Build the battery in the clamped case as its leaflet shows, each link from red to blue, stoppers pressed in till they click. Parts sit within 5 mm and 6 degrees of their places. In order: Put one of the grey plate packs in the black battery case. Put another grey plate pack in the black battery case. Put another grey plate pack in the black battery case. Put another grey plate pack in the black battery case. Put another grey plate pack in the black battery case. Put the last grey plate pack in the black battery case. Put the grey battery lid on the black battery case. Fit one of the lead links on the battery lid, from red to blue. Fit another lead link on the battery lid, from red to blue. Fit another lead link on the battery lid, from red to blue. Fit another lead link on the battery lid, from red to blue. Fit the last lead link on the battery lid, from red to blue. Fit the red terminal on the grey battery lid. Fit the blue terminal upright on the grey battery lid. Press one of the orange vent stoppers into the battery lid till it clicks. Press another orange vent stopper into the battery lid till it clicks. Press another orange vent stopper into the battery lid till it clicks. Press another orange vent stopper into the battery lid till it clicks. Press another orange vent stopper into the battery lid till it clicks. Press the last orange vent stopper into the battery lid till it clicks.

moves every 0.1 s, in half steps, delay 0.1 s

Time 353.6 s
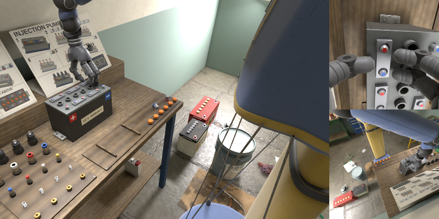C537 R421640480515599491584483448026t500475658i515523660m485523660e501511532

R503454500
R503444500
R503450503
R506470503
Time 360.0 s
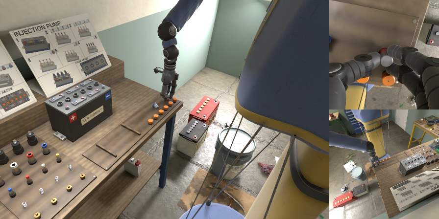C537 R518673513502600504543495590007t500484676i515514678m485513678e569527584

hold
R503492500
R499480499
R484460488
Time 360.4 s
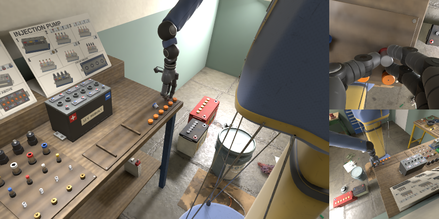C537 R518672512502600504543495590007t500484676i515514678m485513678e570527584

R464444471
R434442448
R411448428t500509496i500492497e379476447
R401452419t500510496i500491497m500492497e367480433
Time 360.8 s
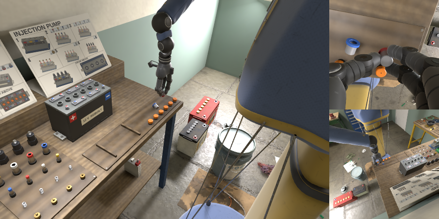C537 R508661505501600504543496590007t500484676i515514678m485513678e562522582

R395452419t500511496e371480426
R398452419e380482423
R399452420t500507497i500493498m500494498e387478422
R399452417e391482415
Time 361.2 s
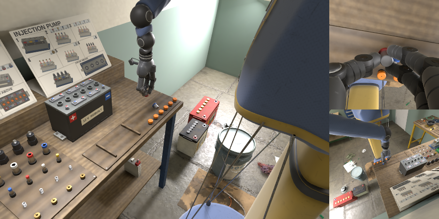C537 R486651488502600504543495590007t500484676i515514678m485513678e538518569

R399454417e395484410
R396452417t500508497e400482407
R398452419e406482404
R398450419
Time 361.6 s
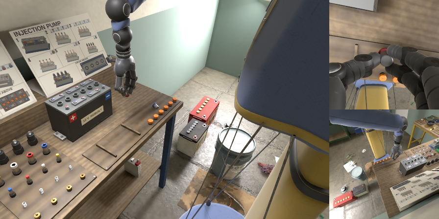C537 R464641470502600504543495590007t500484676i515514679m485513678e519513553

R401454419499500501500
R398454419e414446382
R398454419e417444373
R396462417i500493497e424472371
